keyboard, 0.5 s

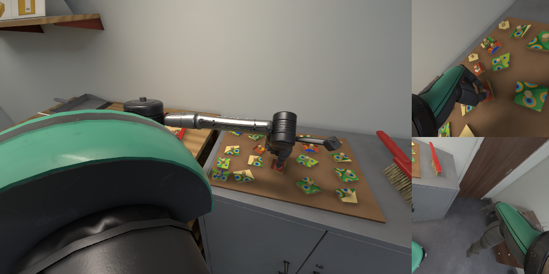R 396 152 -206, 0 100 -1, 87 0 50, 96, tips 15 -12 123, 21 106 124, 4 106 125, -13 107 122, -28 104 102. L 209 424 408, -1 100 1, -41 1 -91, 1, tips 15 -35 125, 16 -57 126, 7 -44 69, -9 -40 61, -21 -39 56. Base. Head 60 35. Camera 1357, -4 60 80, 100 7 0

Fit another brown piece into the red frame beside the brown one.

L> a27 r56 w13 q7 x1 middle 0 0 -2 ring -1 -1 -1 little 0 -1 -2
